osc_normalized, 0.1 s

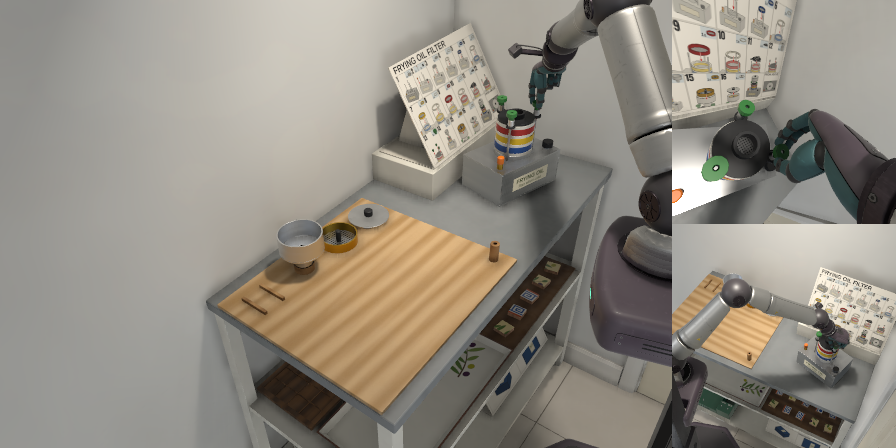R 356 -613 1111, 1 1 -100, 31 -95 0, 16, tips 13 31 124, 25 61 125, 5 64 125, -10 43 56, -22 42 51. Base. Camera 198 854 1769, 39 -71 -59, -90 -42 -8

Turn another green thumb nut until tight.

[0.004, 0.002, 0.003, -0.006, 0.003, -0.019, 0.98, 0.000, 0.000, 0.000, 0.000, 0.000, 0.000, 0.000, 0.000, 0.000, 0.000, 0.000, 0.000, 0.000, 0.000, 0.000, 0.000, 0.000, 0.000]
